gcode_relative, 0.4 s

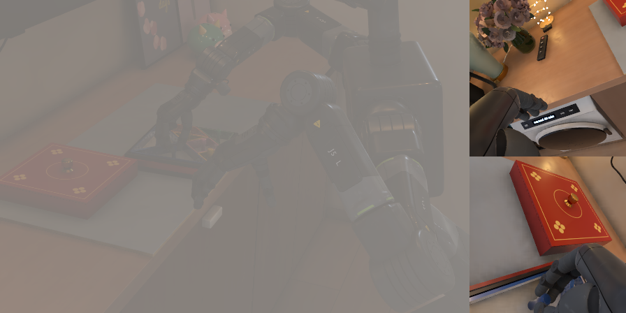R 503 -203 66, 1 1 -100, 89 46 1, 5, tips 15 37 124, 23 56 125, 6 57 125, -11 43 56, -22 42 51. L 325 377 242, 0 0 -100, -100 0 0, 96, tips 15 12 123, 21 -106 124, 4 -106 125, -13 -107 122, -28 -104 102. Base. Camera 281 1496 837, 4 -91 -42, -100 -6 4

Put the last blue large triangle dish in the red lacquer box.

T1 G91 G1 X-1.0 Y-0.4 Z-2.7 A0.0 B0.0 C0.0 S9.3
T1 M100 (thumb) 1.1 -13.2 3.2
T1 M100 (index) 0.5 5.0 1.1
T1 M100 (middle) 0.0 9.9 3.2
